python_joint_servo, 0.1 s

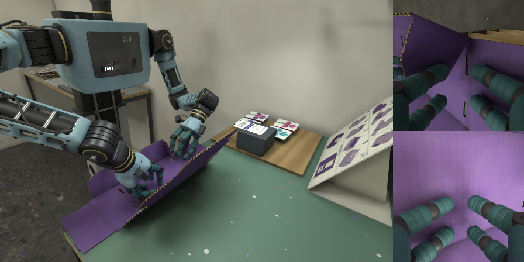R joints 89 56 -116 104 110 -44 -58, 438 -147 20, -1 50 -87, -2 87 50, 13, tips 18 -12 128, 19 17 130, -19 17 130, -19 -12 129. L joints 7 15 -22 111 57 -87 -55, 396 12 33, 0 -71 -71, -1 71 -71, 21, tips 19 20 131, 19 -18 131, -19 -20 131, -19 20 131. Torso joints 697. Base. Camera 803 -405 416, -55 70 -45, 77 63 3
right.servo_j([1.545, 0.977, -2.022, 1.823, 1.913, -0.765, -1.007])
right.gripper.move(0.013)
right.move_thumb(0.018, -0.012, 0.128)
right.move_index(0.019, 0.017, 0.130)
right.move_middle(-0.019, 0.017, 0.130)
right.move_ring(-0.019, -0.012, 0.129)
left.servo_j([0.128, 0.261, -0.385, 1.938, 0.988, -1.520, -0.961])
left.gripper.move(0.021)
left.move_thumb(0.019, 0.020, 0.131)
left.move_index(0.019, -0.018, 0.131)
left.move_middle(-0.019, -0.020, 0.131)
left.move_ring(-0.019, 0.020, 0.131)
torso.move(0.697)
base.move(0.000, 0.000, 0.000)

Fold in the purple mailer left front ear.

right.servo_j([1.537, 0.974, -2.024, 1.819, 1.913, -0.760, -1.014])
right.gripper.move(0.018)
right.move_thumb(0.019, -0.017, 0.130)
right.move_ring(-0.019, -0.017, 0.131)
left.servo_j([0.147, 0.230, -0.423, 1.920, 0.952, -1.503, -0.938])
left.gripper.move(0.024)
left.move_thumb(0.019, 0.019, 0.131)
left.move_index(0.019, -0.020, 0.131)
left.move_middle(-0.019, -0.020, 0.130)
left.move_ring(-0.019, 0.021, 0.131)
